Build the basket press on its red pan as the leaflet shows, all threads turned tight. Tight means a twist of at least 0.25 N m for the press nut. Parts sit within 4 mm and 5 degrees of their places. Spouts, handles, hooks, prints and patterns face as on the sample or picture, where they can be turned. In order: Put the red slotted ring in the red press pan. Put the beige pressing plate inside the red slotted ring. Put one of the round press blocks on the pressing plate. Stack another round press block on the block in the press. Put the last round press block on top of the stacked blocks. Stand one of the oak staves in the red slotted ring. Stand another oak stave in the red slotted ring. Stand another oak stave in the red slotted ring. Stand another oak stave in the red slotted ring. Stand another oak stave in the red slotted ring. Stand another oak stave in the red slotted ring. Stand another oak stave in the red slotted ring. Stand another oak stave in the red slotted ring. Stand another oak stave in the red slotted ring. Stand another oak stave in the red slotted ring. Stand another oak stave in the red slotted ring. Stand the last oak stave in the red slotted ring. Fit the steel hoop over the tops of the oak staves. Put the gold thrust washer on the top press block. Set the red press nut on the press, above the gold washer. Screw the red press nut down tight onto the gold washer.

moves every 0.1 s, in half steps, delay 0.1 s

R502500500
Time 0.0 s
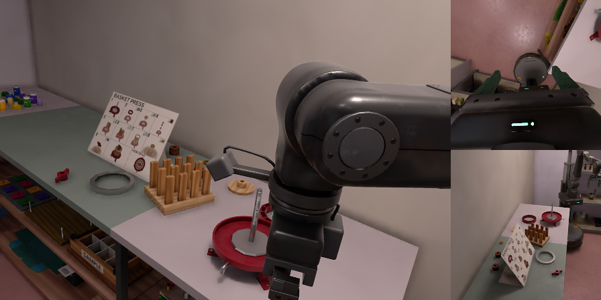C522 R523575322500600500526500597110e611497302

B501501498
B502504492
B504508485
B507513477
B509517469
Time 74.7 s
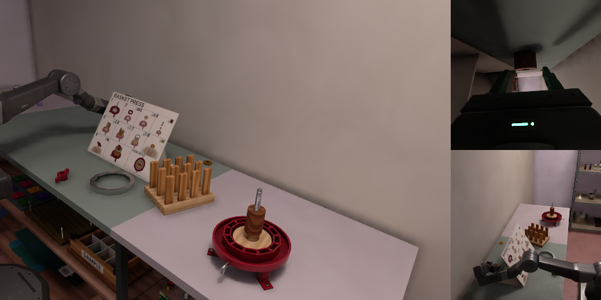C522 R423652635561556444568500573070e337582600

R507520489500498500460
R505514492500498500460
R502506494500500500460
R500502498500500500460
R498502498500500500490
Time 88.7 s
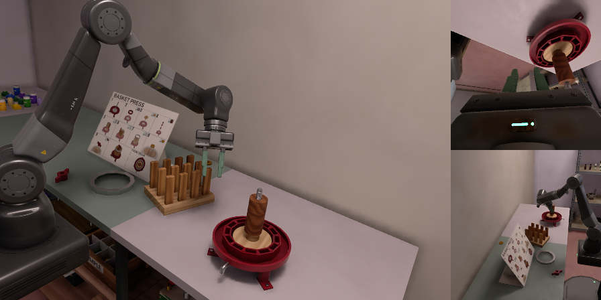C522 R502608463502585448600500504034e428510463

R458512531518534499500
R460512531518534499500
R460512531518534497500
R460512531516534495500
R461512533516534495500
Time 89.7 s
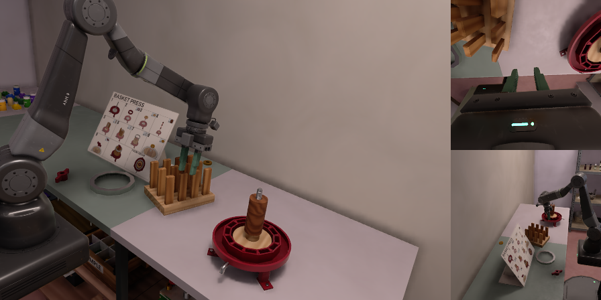C522 R482616481488598482581499442034e420505461

R464512531513534489500
R466512531513534489500
R468512531511532489500
R470512528509528489500
R470516526507524489500
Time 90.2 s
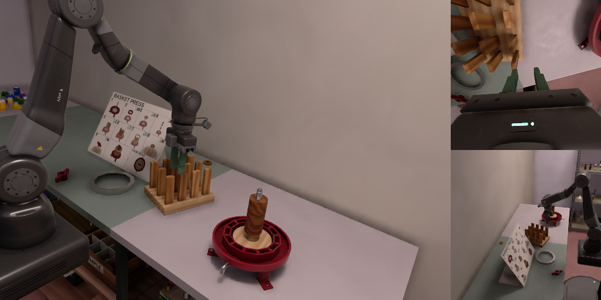C522 R474619489494600495562500421034e413502459

R472518522505518492500
R479516516504510496500
R489512509
hold
hold
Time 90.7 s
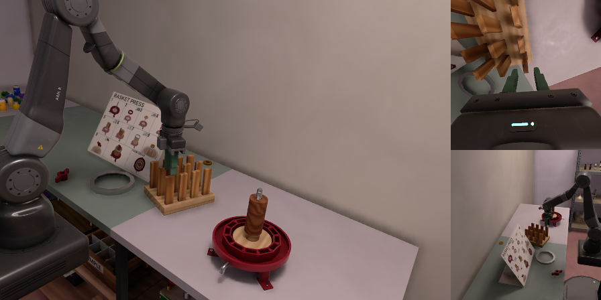C522 R468623494500600500550500414034e409502460

R500500498
hold
R500502500
R500508500502498500500
R498518500502496500500
R498530500500496500500
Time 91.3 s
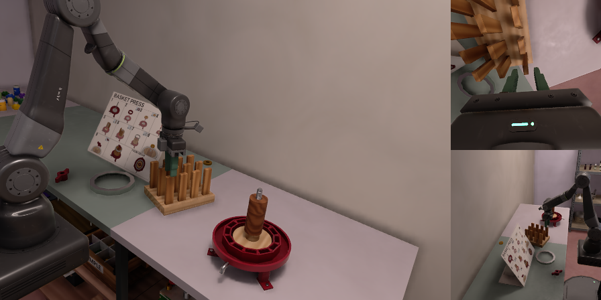C522 R469625494500600500551500414034e410502461

R500534500
R500532498
R498524498500500498466
R498518498
R498512500
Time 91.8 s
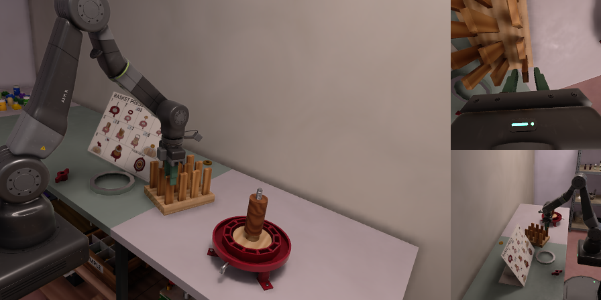C522 R469633494500600500552500415034e414504465

hold
hold
hold
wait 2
R498486498
R498474498
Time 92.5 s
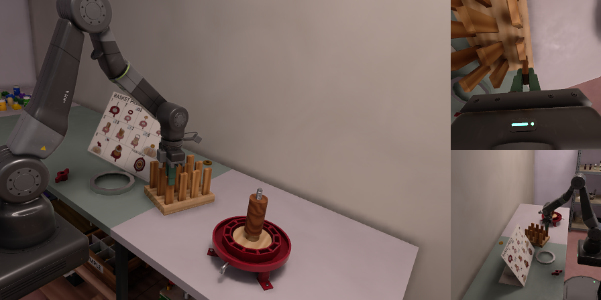C522 R469634494500600500552500415011e415505466

R500462498
R504456498
R519452488500496500500
R540454479500490500500
R568458467500482500500
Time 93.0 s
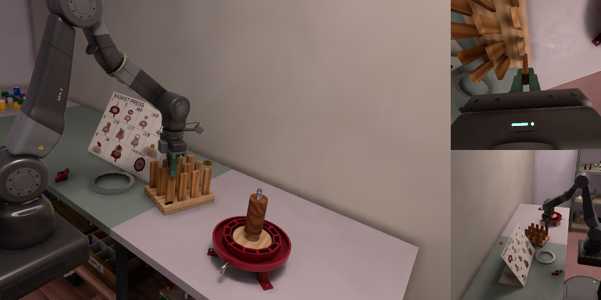C522 R470624493500600500553500415011e411502461

R587464459500476500500
R597472454500472500500
R598478452500472500500
R598480450500472500500
R598480450500472498500
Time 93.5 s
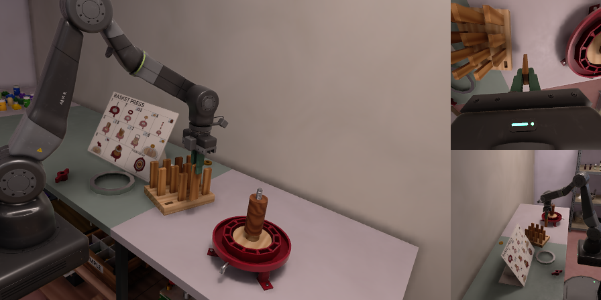C522 R493616483500600501570501429011e421505457

R596478450498472498500
R596478450498472498500
R594480448500474498500
R594480446500474498500
R592478445500472500500
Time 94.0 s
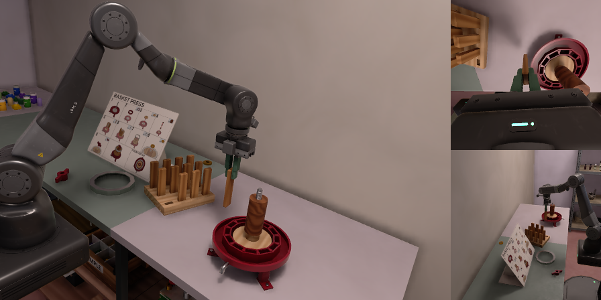C522 R519611470500600500586500449011e437512455

R590478441500472500500
R587480435500472498500
R579480430500472498500
R564484425500474498500
R548494422500478498500
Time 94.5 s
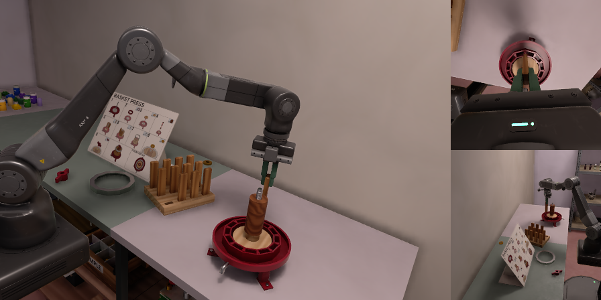C522 R543605453499600500596501473011e454524449

R531512433500482498500
R518528452500488500500
R508532475
R501524490
R498512498
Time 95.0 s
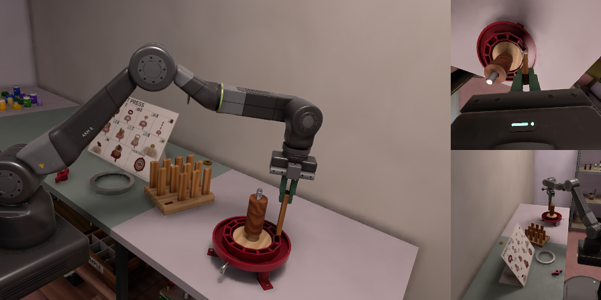C522 R552610438499600501599501486011e462531443

R496502500
hold
hold
R496504502500498498500
R494512502
